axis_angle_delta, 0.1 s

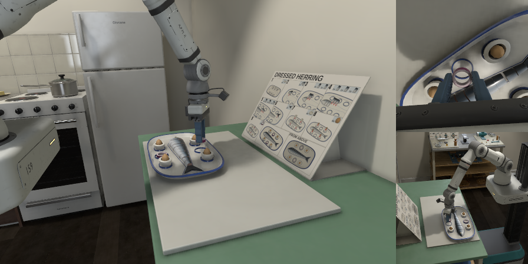R 581 249 68, 1 0 -100, -52 -85 -1, 34. Camera 350 -506 327, 27 92 -29, 95 -29 -4

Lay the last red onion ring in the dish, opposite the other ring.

position: 0.0 -0.1 -0.6; rotation: 0.69 -0.34 -0.63 0.1; gripper: 3.3
